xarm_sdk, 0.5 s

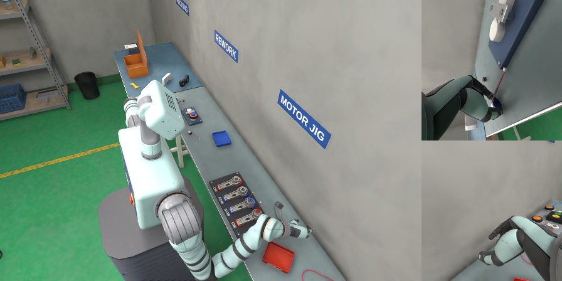R 493 -326 161, 67 41 -62, 51 -86 0, 18, tips 13 18 104, 13 61 105, 6 37 62. L 325 796 12, -18 54 -82, -95 -31 0, 7, tips 12 -25 104, 13 -52 106, 5 -37 59. Base. Camera -23 -620 1080, 29 65 -70, 91 -41 0
right.set_servo_cartesian([492.7, -325.6, 160.8, -179.5, -51.9, 30.4])
right.set_gripper_position(194)
right.move_thumb(12.8, 17.5, 104.5)
right.move_index(12.6, 60.5, 104.9)
right.move_middle(5.6, 36.6, 61.7)
left.set_servo_cartesian([324.8, 796.0, 12.1, -179.9, 34.9, -71.8])
left.set_gripper_position(70)
left.move_thumb(12.5, -25.4, 104.4)
left.move_index(12.9, -52.1, 106.1)
left.move_middle(5.0, -37.1, 58.7)
base.move(0.0, 0.0, 0.0)

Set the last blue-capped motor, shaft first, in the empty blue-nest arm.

right.set_servo_cartesian([492.7, -325.3, 160.9, -179.6, -51.9, 30.5])
right.set_gripper_position(193)
right.move_thumb(12.8, 17.3, 104.5)
right.move_index(12.5, 60.4, 104.9)
right.move_middle(5.6, 37.4, 61.1)
left.set_servo_cartesian([325.3, 786.3, 37.3, -180.1, 34.1, -71.9])
left.set_gripper_position(0)
left.move_thumb(13.9, -37.6, 100.8)
left.move_index(15.5, -38.2, 101.2)
left.move_middle(5.1, -37.1, 55.5)
base.move(0.0, 0.1, 0.0)
